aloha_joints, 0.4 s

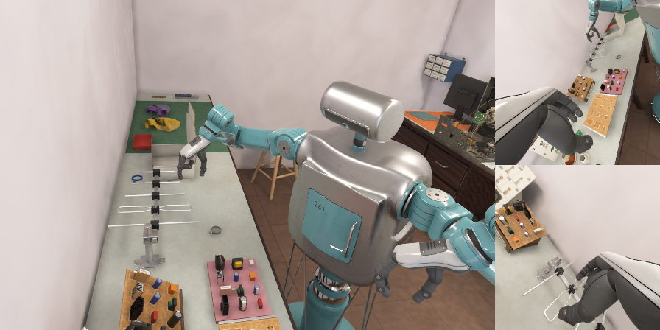R joints 3 71 38 136 68 -100 44, 387 -416 287, 1 0 -100, 97 -25 1, 40, tips 15 9 125, 15 84 125, 6 44 74. L joints 93 66 -39 99 113 -101 -19, 428 325 413, -1 0 -100, -47 88 0, 38, tips 15 -20 124, 21 -73 125, 4 -73 125. Torso joints 263. Base. Camera 972 434 886, -62 -62 -47, -74 67 9
[1.625, 1.159, -0.673, 1.737, 1.966, -1.769, -0.334, 0.40, 0.015, -0.020, 0.124, 0.021, -0.073, 0.125, 0.004, -0.073, 0.125, 0.052, 1.243, 0.662, 2.371, 1.194, -1.744, 0.762, 0.41, 0.015, 0.009, 0.125, 0.015, 0.084, 0.125, 0.006, 0.044, 0.074, 0.263, 0.000, 0.000, 0.000]

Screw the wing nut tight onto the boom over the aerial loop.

[1.625, 1.159, -0.673, 1.737, 1.966, -1.769, -0.334, 0.40, 0.015, -0.020, 0.124, 0.021, -0.074, 0.125, 0.004, -0.073, 0.125, 0.057, 1.252, 0.658, 2.369, 1.208, -1.746, 0.769, 0.41, 0.015, 0.010, 0.124, 0.015, 0.084, 0.125, 0.006, 0.044, 0.075, 0.263, 0.000, 0.000, 0.000]
